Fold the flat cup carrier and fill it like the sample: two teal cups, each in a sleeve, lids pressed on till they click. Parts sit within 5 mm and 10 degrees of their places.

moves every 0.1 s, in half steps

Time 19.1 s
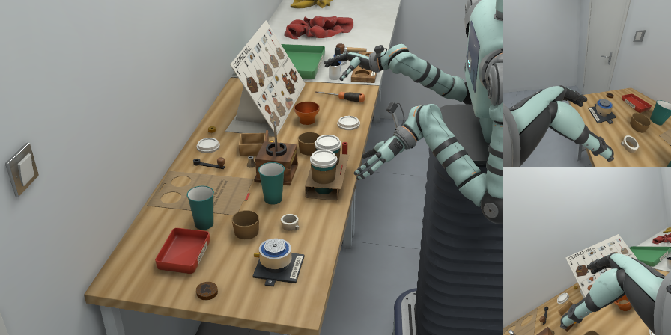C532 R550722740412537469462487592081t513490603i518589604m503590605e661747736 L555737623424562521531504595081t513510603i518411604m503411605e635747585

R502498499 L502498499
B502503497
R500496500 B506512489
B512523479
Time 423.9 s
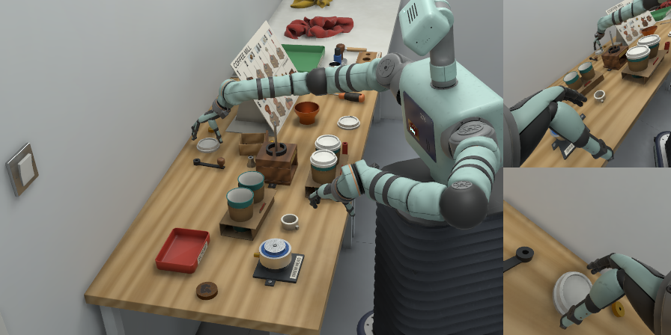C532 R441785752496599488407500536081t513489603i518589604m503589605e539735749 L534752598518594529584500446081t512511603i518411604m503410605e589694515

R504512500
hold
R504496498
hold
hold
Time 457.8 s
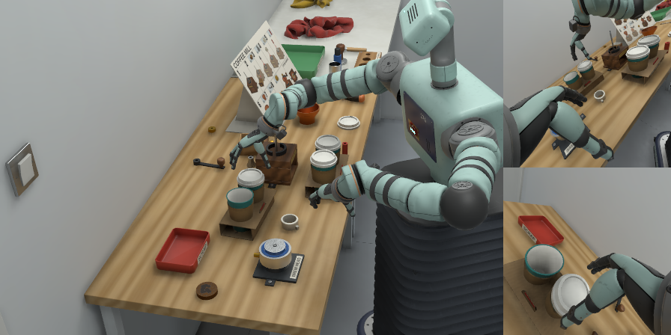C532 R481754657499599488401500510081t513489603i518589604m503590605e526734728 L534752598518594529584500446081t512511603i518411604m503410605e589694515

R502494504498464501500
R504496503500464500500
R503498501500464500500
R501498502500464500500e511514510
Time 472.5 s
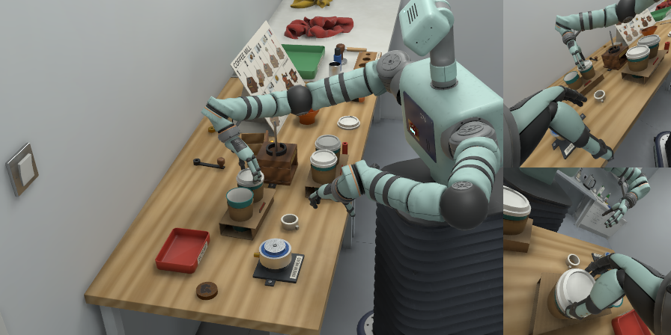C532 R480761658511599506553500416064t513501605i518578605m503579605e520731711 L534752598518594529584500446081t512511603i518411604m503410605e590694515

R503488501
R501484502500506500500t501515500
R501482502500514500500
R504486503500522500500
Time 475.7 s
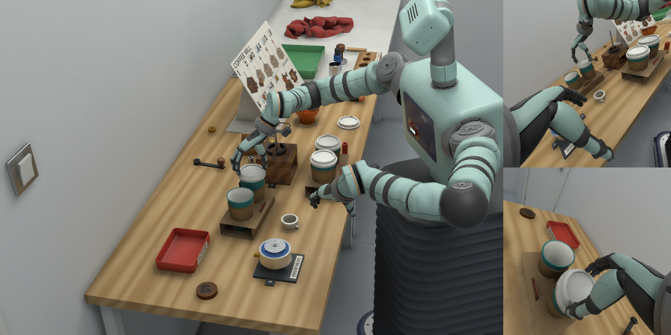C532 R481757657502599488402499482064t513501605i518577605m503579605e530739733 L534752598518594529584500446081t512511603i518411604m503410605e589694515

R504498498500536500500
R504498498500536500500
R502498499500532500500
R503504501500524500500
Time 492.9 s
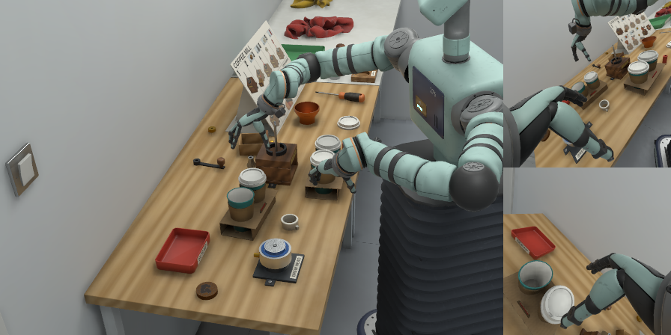C532 R481736657498599488401499516081t512490603i518587605m503590605e529712728 L534733598518594529584501446081t512511603i518411604m503410605e593684516

R503460501e508454498 L503460501e503474505
R503464501e508458498 L504464503e502478504
R501476502e511464499 L501474502500500500500e500484504
Re506482499 L500490500501500497500e499498503
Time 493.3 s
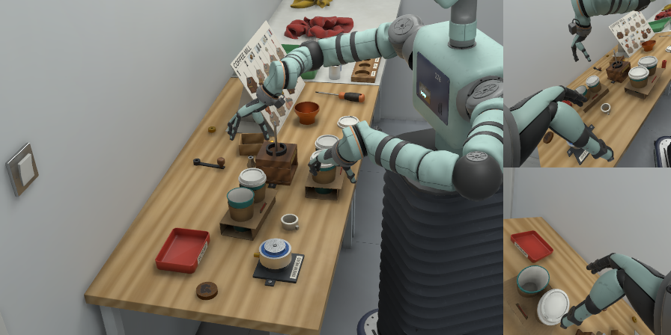C532 R481730657497599488401499516081t512490603i518587605m503590605e531703728 L535727598518594529584501446081t512511603i518411604m503410605e594678517

hold
hold
hold
hold
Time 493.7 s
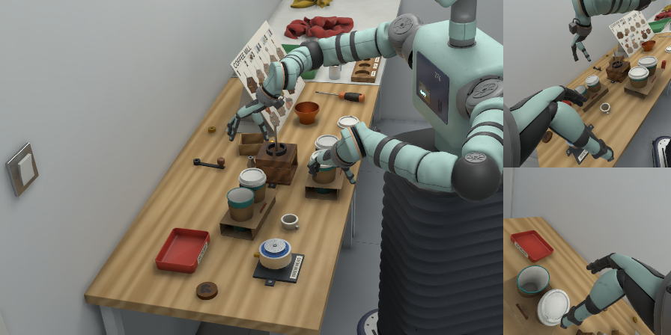C532 R481731657498599488401500516081t512490603i518587605m503590605e531702728 L534727598519594529584500446081t512511603i518411604m503410605e594679517

hold
hold
hold
hold
hold
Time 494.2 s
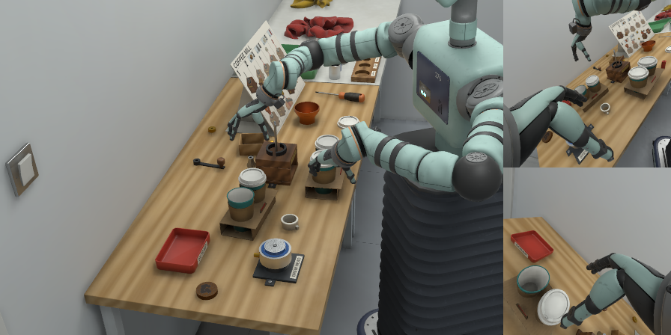C532 R481731657498599488401500516081t512490603i518587605m503590605e531702728 L534727598519594529584500446081t512511603i518411604m503410605e594679517

hold
hold
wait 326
R502496514500494500500
R504494531500488500500
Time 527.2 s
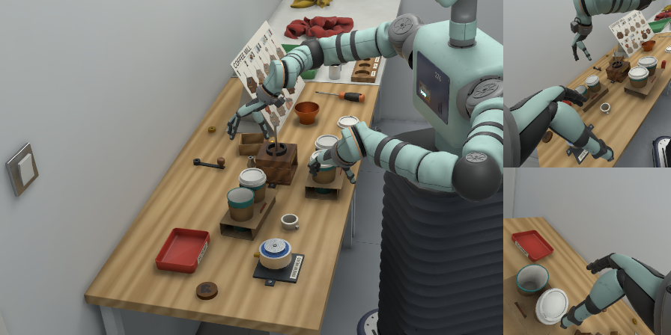C532 R481730658498599488401500514081t512490603i518587605m503590605e531702729 L534727598519594529584500446081t512511603i518411604m503410605e594679517

R504492556500478500500
R505492575500470500500
R507486588500468500500
R508482596499466498500
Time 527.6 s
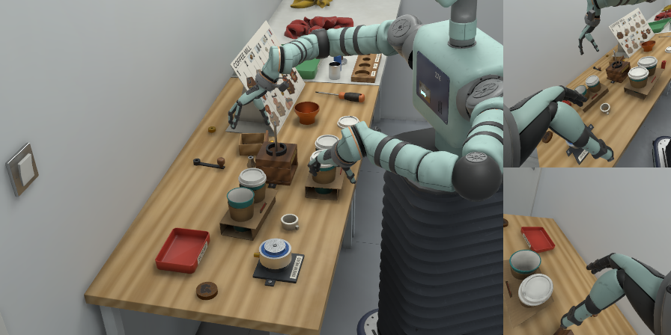C532 R482728676501599488400500490081t512490603i518587605m503590605e540701745 L534727598519594529584500446081t512511603i518411604m503410605e594679517

R509478598499464498500
R511476597500464500500
R514482598502464499500
R519488600502464499500e567474557
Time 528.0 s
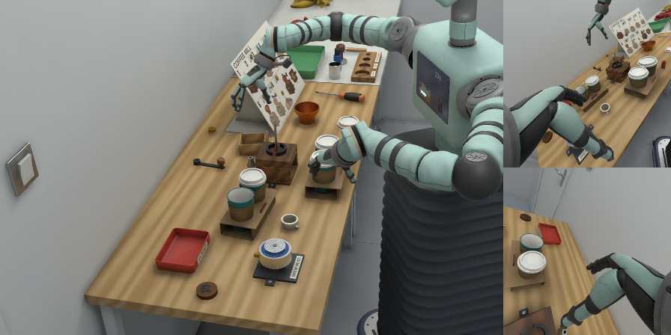C532 R485724698505599488407500463081t512490603i518587605m503590605e554694762 L534727598519594529584500446081t512511603i518411604m503410605e594679517

R522494601500466500500e568478549
R526498601500468500500e564480540
R534498599502468499500e558480532
R540498596503468501500e555482527
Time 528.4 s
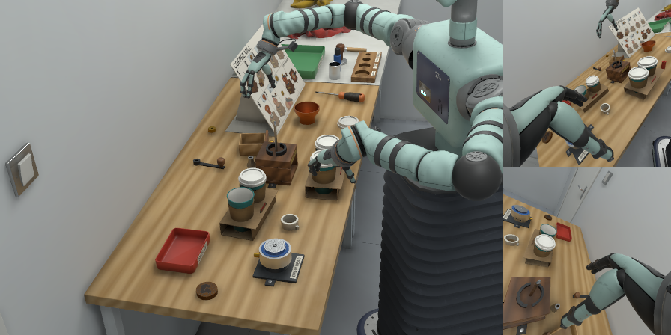C532 R490724717507599489417500444081t512490603i518587605m503590605e569689772 L534727598519594529584500446081t512511603i518411604m503410605e594679517

R547498593503470501500e556484524
R554498589502472499500e552492520
R560500584501474497500
R566500582502474499500
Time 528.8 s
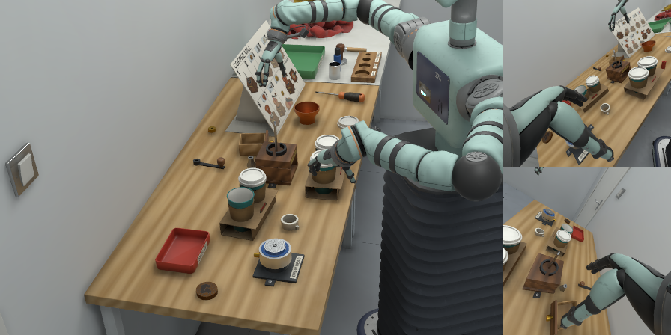C532 R503724739508599491432499426081t512490603i518587605m503590605e582687777 L534727598519594529584500446081t512511603i518411604m503410605e594679517

R573500578502476499500
R579500573501480497500
R585500566503482496500
R587502560503484496500
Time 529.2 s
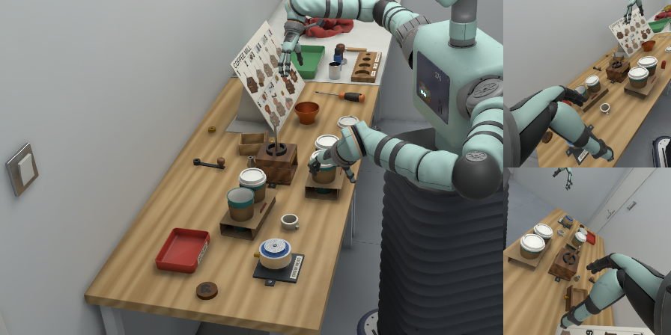C532 R517724753509599492443499418081t512490603i518587605m503590605e596691779 L534727598519594529584500446081t512511603i518411604m503410605e594679517

R587506556501486497500
R587514552501488497500
R581534543503490496500
R575554535503492496500
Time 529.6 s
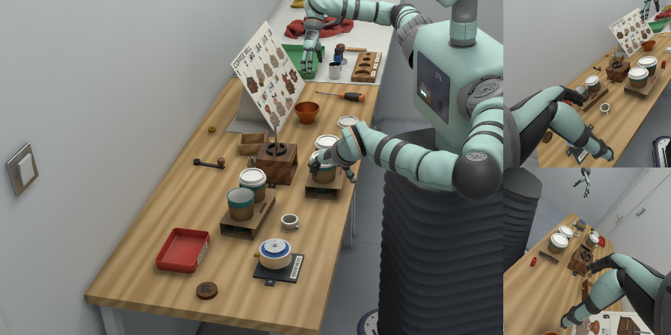C532 R537729765510599494451499413081t512490603i518587605m503590605e611696779 L534727598519594529584500446081t512511603i518411604m503410605e594679517

R567570530501494497500
R562578528502496499500
R559580525502496499500
R558582523
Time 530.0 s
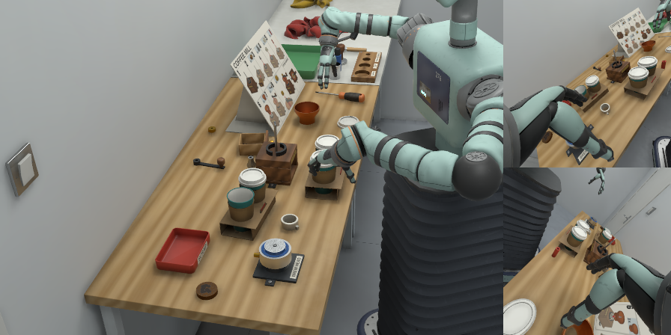C532 R550747772510599494454499411081t512490603i518587605m503590605e622706775 L534727598519594529584500446081t512511603i518411604m503410605e594679517

R557584522
R554582521502498499500e527550469
R551580518
R545574516500498500500
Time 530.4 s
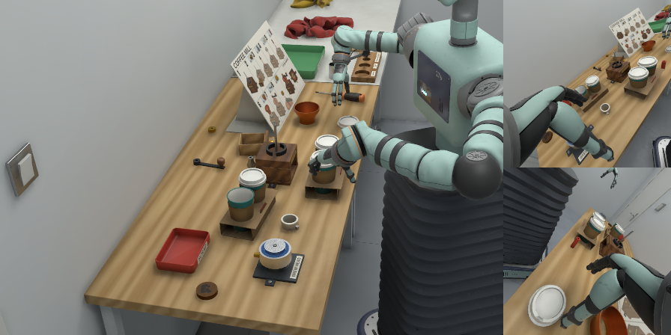C532 R562766776511599494455500411081t512490603i518587605m503590605e628717768 L534727598519594529584500446081t512511603i518411604m503410605e594679517

R536556511
R521532508
R511512504502500499500
R504500500
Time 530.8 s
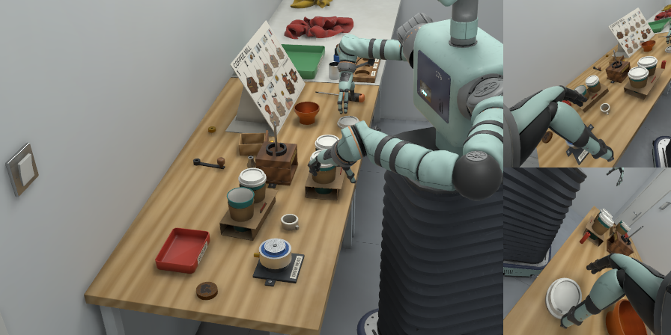C532 R566773778511599494455500411081t512490603i518587605m503590605e629721765 L534727598519594529584500446081t512511603i518411604m503410605e594679517

hold
hold
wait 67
R501514497
R502532495
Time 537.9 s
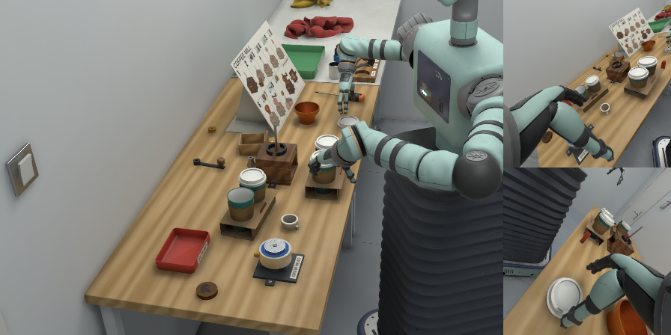C532 R566773778511599495455500411081t512490603i518587605m503590605e629722765 L534727598519594529584500446081t512511603i518411604m503410605e594679517

R502546495 L502498499
R502552495
R503542496e489532481
R502528499
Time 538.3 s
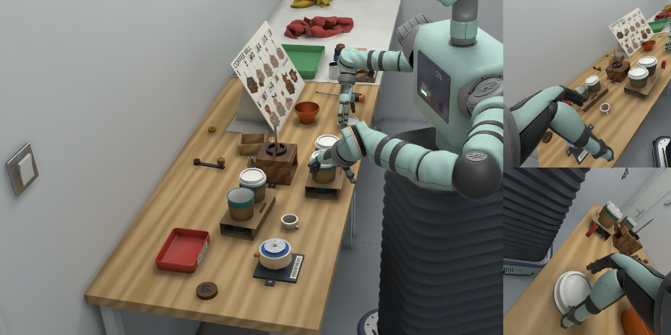C532 R566785777511599494455500411081t512490603i518587605m503590605e627728761 L534727598519594529584500446081t512511603i518411604m503410605e594679517

R502514499
hold
hold
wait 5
Rt500509501i500496500m500495500
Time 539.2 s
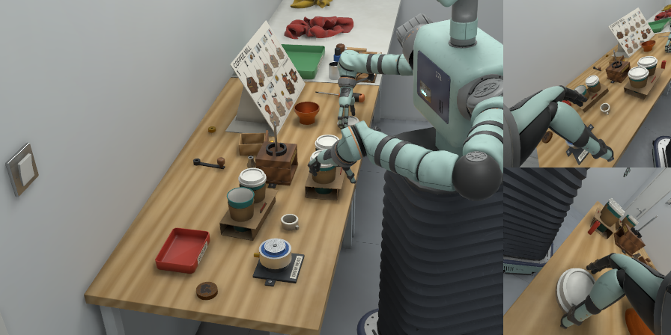C532 R566787777511599494455500411081t512490603i518587605m503590605e626730760 L534727598519594529584500446081t512511603i518411604m503410605e594679517

Rt500510501i500496500m500494500
Ri500497500m500494500
Rt500507500i500501499m500494500
Rt500507500m500494500
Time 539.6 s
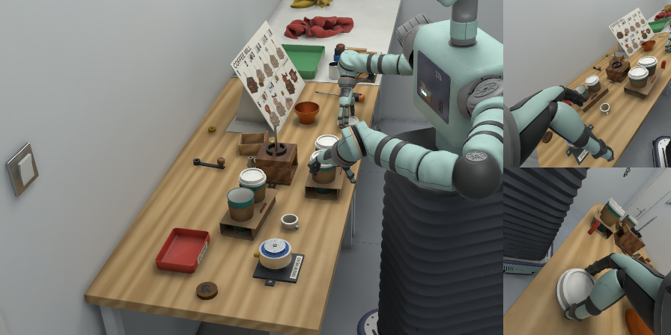C532 R566787777511599494455500411070t513499604i518580607m503583605e626730760 L534727598519594529584500446081t512511603i518411604m503410605e594679517

Rt500502500i500507498m500494500
Rm500494500
Rt500505500i500503499m500499500
Rt500512500i500498500m500498500
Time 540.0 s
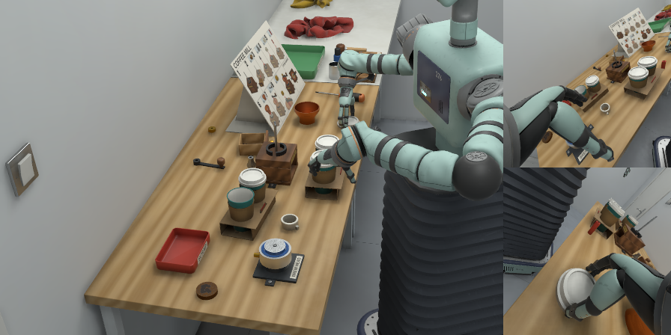C532 R566787777511599494455500411069t513500604i518584606m503579605e626730760 L534727598519594529584500446081t512511603i518411604m503410605e594679517

Rt500517500i500494501m500496500
R501492497t500516500i500495501m500493500
R501482497t500516500m500492500
R496466497
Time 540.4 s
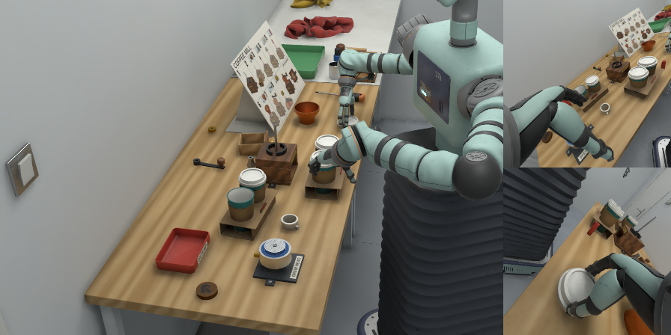C532 R566786777511599494455500411065t513503604i518581607m503581605e627729761 L534727598519594529584500446081t512511603i518411604m503410605e594679517

R488444493500502500500
R477426484
R464416480500502500500
R455412475500504500500
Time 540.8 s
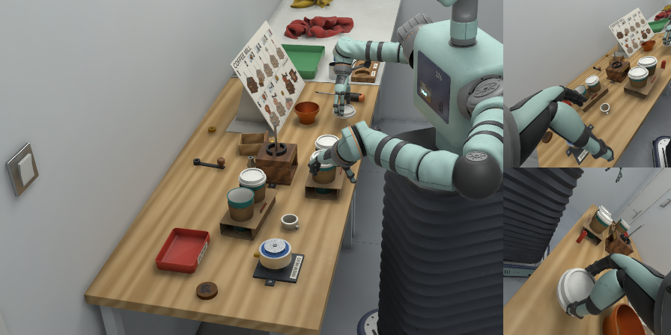C532 R562774775511599495454501411065t512504604i518581607m503581605e627721766 L534727598519594529584500446081t512511603i518411604m503410605e594679517

R454410473498504501500e483464526
R453410471498506501500
R451410472498506501500
R450412471498506501500
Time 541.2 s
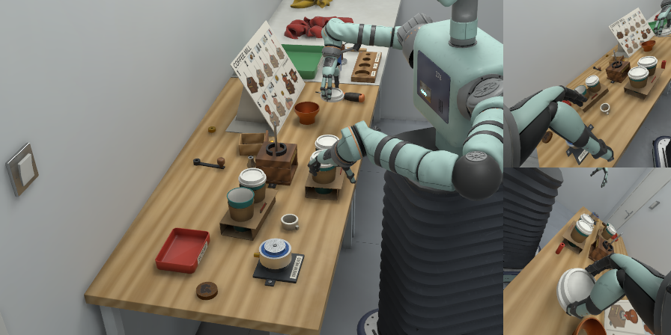C532 R550752768511599494451501413065t512503604i518581607m503581605e623712772 L534727598519594529584500446081t512511603i518411604m503410605e594679517

R448412470498508501500
R447414468500508500500
R448418465501508502500
R444428462499510503500
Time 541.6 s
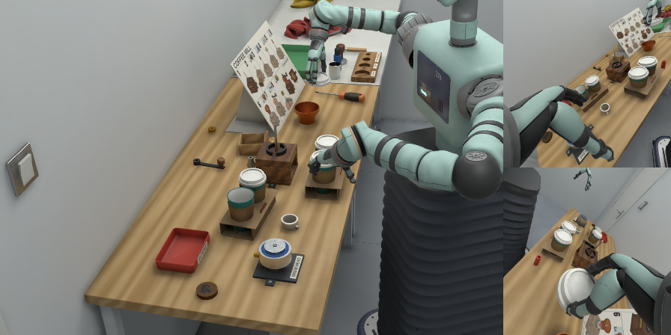C532 R537733761511599494445501416065t512503604i518581607m503581605e614701777 L534727598519594529584500446081t512511603i518411604m503410605e594679517

R436448455498512501500e444478509
R428466448498516501500
R423484441498518501500
R423494437501520502500
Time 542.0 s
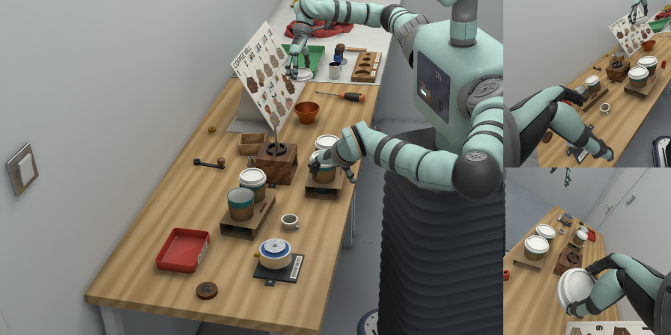C532 R521726750510599492436501423065t512504604i518581607m503581605e600696779 L534727598519594529584500446081t512511603i518411604m503410605e594679517

R423496433501522502500
R426496429499524503500
R430498423499526503500
R434498418499526503500e433478485
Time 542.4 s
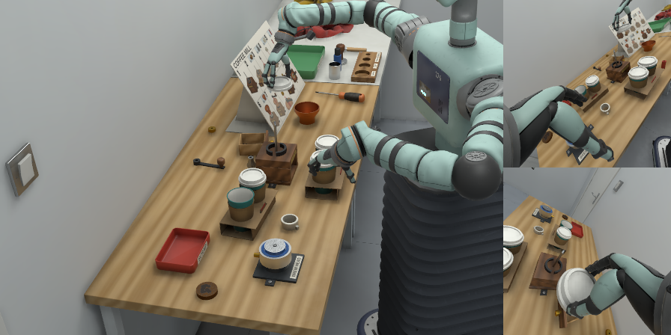C532 R504726734509599491424501436065t512504604i518581607m503581605e585689777 L534727598519594529584500446081t512511603i518411604m503410605e594679517

R440498416499526503500e431488480
R443498414499528503500e428502475
R448498410499530503500e428518470
R452498405499530503500e424534461
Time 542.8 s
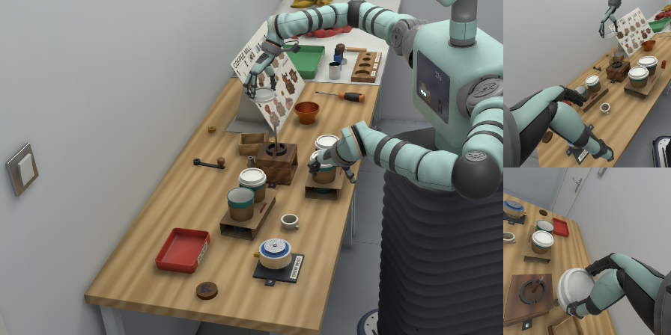C532 R491726716507599489412501453065t512504604i518581607m503581605e570689772 L534727598519594529584500446081t512511603i518411604m503410605e594679517

R459498400499530503500
R464498397501530502500
R469496397501532502500
R474496395499532503500
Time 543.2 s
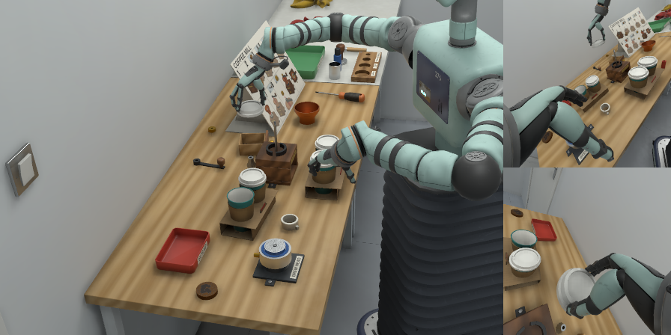C532 R482726695504599488403501476065t512504604i518581607m503581605e552695760 L534727598519594529584500446081t512511603i518411604m503410605e594679517

R478500395499532503500
R482506398501532502500
R486518402501530502500
R490532405499528503500
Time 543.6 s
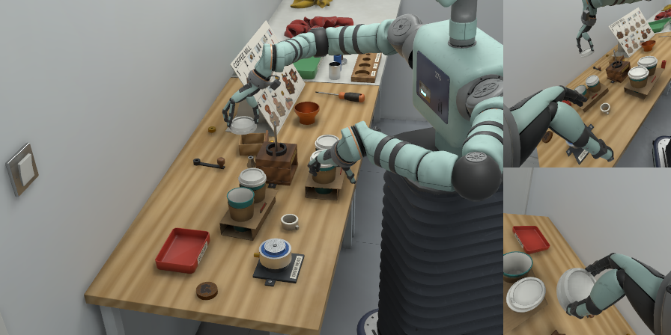C532 R477728672501599488400501500065t512504604i518581607m503581605e537699741 L534727598519594529584500446081t512511603i518411604m503410605e594679517

R493546410498528501500
R494554414500528500500
R494554414501528502500i499496500m501492500
R496552413499528503500
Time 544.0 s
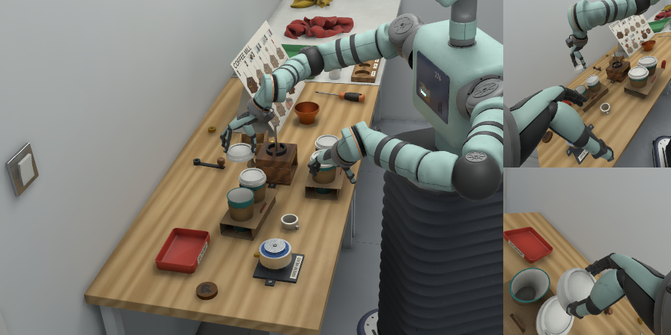C532 R474740653498599489402500521065t512504604i518581607m503581605e530706720 L534727598519594529584500446081t512511603i518411604m503410605e594679517

R498550417498528501500
R499544428500526500500
R500530449500518500500
R501518471498510501500
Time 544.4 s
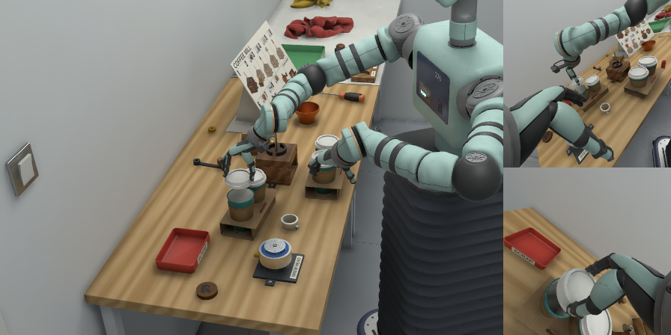C532 R473749636496599490408500539065t512504604i517581607m503580605e529710700 L534727598519594529584500446081t512511603i518411604m503410605e594679517

hold
hold
hold
hold
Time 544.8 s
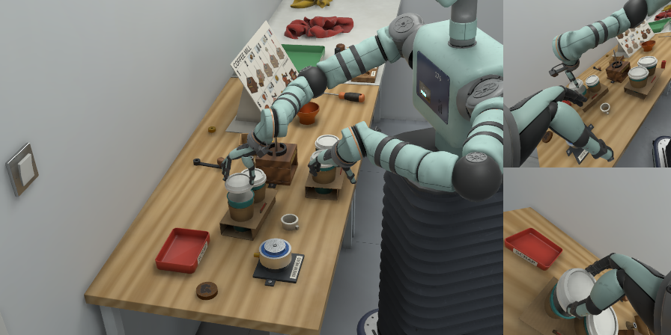C532 R473751635495599489409500540065t512504604i517581607m503580605e529711698 L534727598519594529584500446081t512511603i518411604m503410605e594679517

hold
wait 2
R502498504
hold
hold
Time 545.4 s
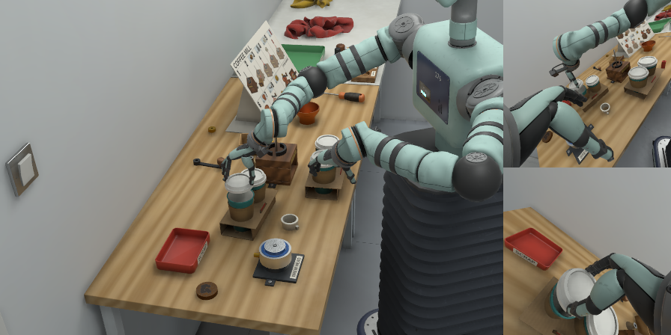C532 R473751635495599489409500540065t512503604i517581607m503580605e529711699 L534727598519594529584500446081t512511603i518411604m503410605e594679517

hold
hold
hold
hold
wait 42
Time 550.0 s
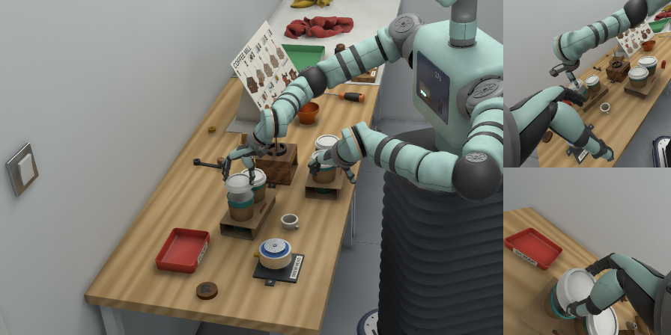C532 R473751635495599489409500540065t512504604i517581607m503581605e529711699 L534727598519594529584500446081t512511603i518411604m503410605e594679517

hold
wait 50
R502506504
R502518504
R502530504
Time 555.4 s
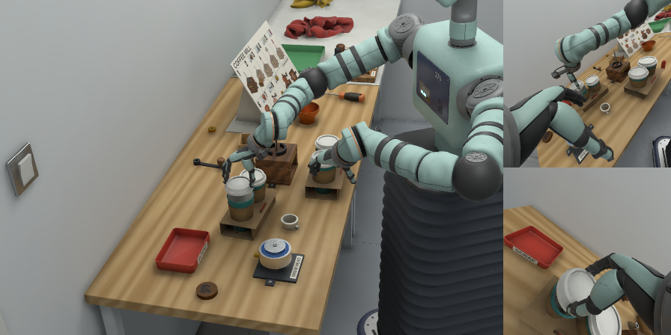C532 R473753635495599489409500540065t512504604i517581607m503581605e530712699 L534727598519594529584500446081t512511603i518411604m503410605e594679517

R502534504
R504530503
R504524503
R504518503
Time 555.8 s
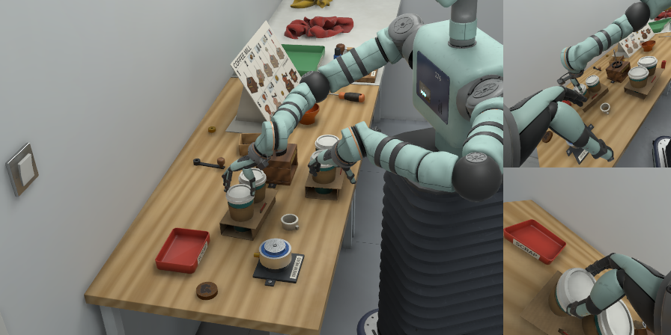C532 R473760636495599489409500540065t512504604i517581607m503581605e531715698 L534727598519594529584500446081t512511603i518411604m503410605e594679517

R502516504
R501516502
R501520502
hold
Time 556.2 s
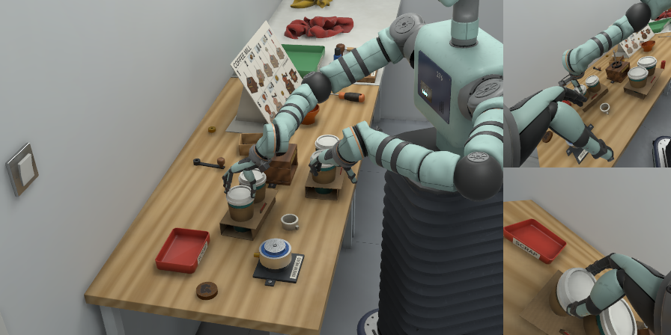C532 R473762636494599489409499540065t512504604i517581607m504581604e532715698 L535727598518594529584500446081t512511603i518411604m503410605e594679517

hold
R501512502
R501506502
R501490502
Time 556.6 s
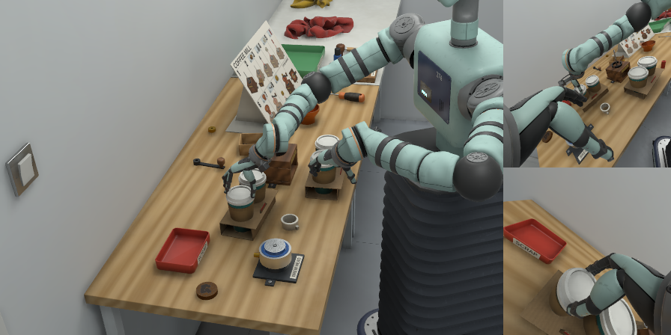C532 R473762636494599489409499540065t512504604i517582607m503581605e531715698 L535727598519594529584500446081t512511603i518411604m503410605e594679517

R502474504
R502466504
R504468503
R505480502
